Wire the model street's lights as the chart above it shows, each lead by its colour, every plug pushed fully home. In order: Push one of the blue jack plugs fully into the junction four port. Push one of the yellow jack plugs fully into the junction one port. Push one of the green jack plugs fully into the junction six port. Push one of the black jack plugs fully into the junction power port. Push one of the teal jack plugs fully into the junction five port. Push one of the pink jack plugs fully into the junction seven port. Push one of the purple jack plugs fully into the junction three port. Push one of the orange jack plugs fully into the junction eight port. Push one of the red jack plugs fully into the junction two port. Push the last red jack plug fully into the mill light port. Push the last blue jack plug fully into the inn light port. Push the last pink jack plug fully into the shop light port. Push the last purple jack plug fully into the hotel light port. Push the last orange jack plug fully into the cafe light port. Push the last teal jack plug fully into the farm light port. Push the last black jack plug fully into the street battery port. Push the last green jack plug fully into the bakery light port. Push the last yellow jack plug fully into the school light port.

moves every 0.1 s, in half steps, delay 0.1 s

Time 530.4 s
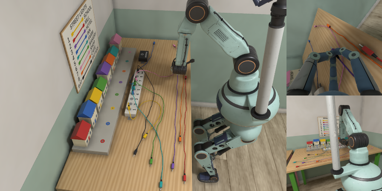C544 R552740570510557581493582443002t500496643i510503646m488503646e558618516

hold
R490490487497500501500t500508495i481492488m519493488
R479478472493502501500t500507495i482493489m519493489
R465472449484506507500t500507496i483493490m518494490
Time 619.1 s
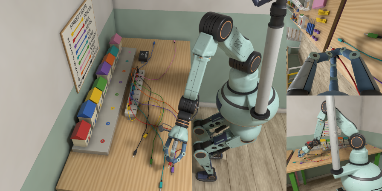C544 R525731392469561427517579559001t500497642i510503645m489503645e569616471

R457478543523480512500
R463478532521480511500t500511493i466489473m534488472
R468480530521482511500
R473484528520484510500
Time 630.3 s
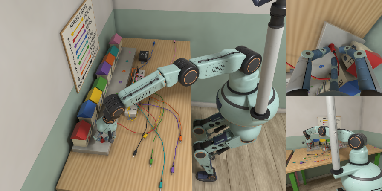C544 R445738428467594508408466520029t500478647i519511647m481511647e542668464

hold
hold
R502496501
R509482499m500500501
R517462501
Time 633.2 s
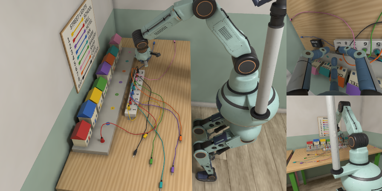C544 R498715554510586549430541442029t500477647i519511647m480512647e564612513

R518514620517476479500
R520516621517476479500
R518516620517476481500
R519516622517476481500
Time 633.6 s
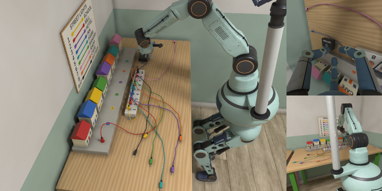C544 R503717581513578561450558436029t500477647i519511647m480512647e561616522

R521516623516476483500
R521516623516476483500
R520514621515478485500
R519516622515480485500
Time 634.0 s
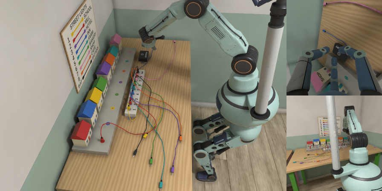C544 R508721608511570571470570435029t500477647i519511647m480512647e560621532

R519518622514482486500
R519524618513482488500
R518544605512484487500
R514562581509486489500
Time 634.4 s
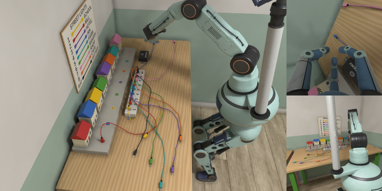C544 R512724634508562578487578439029t500477647i519511647m480512647e559629545

R506564548507490494500
R501556520505494498500
R497540512
R495522511
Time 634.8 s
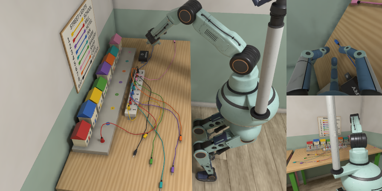C544 R514737646506558581496582442029t500477647i519511647m480512647e556640553

R496512509
R498506506
hold
R499500502
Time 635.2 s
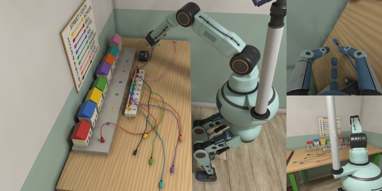C544 R513740647505557582497582443029t500477647i519511647m480512647e556643554

hold
hold
R502512527500504500500t500501500m501499500
R505524556500508500500
R506530570500508500500
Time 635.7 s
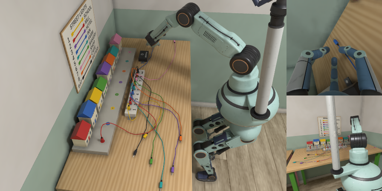C544 R513741650506557582496582443029t500478647i519511647m480511647e555645556

R506528563500508500500
R505526541
R502524516
R498520504
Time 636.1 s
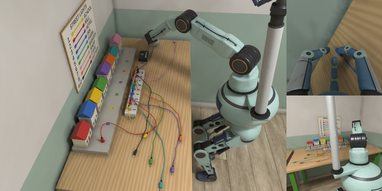C544 R515748663511558581493582443028t500478647i519511647m481511647e556658563

R497514501
R500510500
hold
Ri499500500
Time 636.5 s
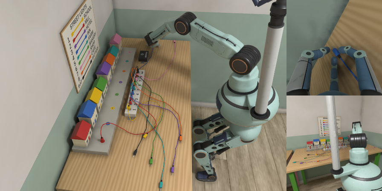C544 R514751663511557581493582443027t500478647i519511647m481510647e555661564

Rm501501499
hold
R500502500i500501500
R500506500
Ri500502500
Rm500502501
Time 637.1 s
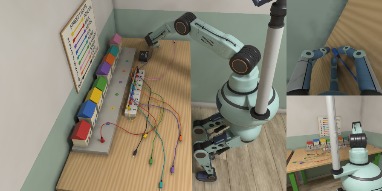C544 R515752663511557581493582443025t500478647i518509646m482509646e555661564

Rm500503501
Ri500504501
Rt500506500i496501501m504500501
R499504502i496500501
Rt500506499i495499500m504499500
Rt500506500i495499500m505498500
R500504500t500505500i495499500m505499500
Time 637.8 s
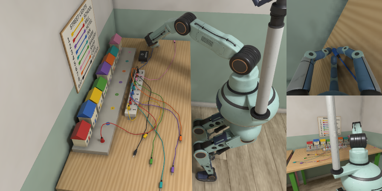C544 R514752663511557581493582443017t500484647i515507647m485507647e555661564

Rt500504500i495499500m505499500
R498502499t500503498i496499498m504499498
Rt500509495i487495492m513494492
Rt500514491i480490486m520490486
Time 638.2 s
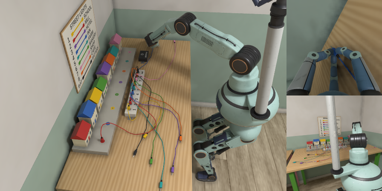C544 R514752663511557581493582443009t500490646i513505647m488505647e555662564

R500494500t500515490i476489483m524489483
R500486500t500517489i472487478m529487478
R500474500t500517488i469486475m531486475
R500464500t500517488i468486474m532485474
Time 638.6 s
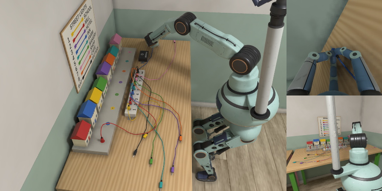C544 R514751663511557581493582443002t500496642i511503645m489503645e555661564

R500460500
R502464501m532486474
R502476501t500516489
R500488500
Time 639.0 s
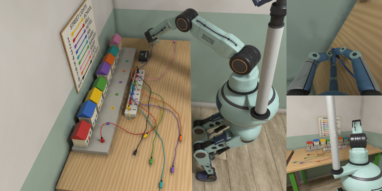C544 R514743663511557581493582443001t500496642i511503645m489503645e556655562

hold
hold
R498480495499502502500
R493460486
